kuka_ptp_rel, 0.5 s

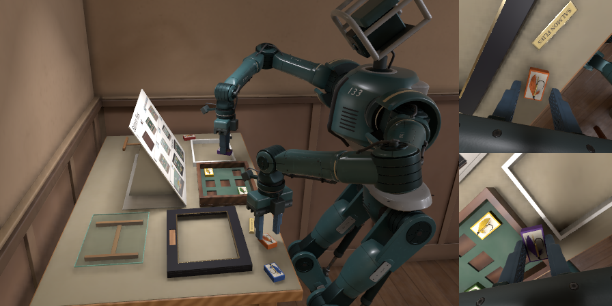R joints 108 43 -117 102 -80 74 79, 464 -204 80, 0 0 -100, -42 -91 0, 29. L joints 98 61 -111 116 -92 75 -14, 402 265 38, 0 0 -100, -93 -36 0, 43. Torso joints 351. Base. Camera 619 1137 648, -12 -91 -40, -99 12 2

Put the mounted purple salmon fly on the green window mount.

R: PTP_REL {A1 0.63, A2 -3.39, A3 -0.07, A4 4.29, A5 -0.05, A6 -1.71, A7 42.05}
R: GRIP(0.2)
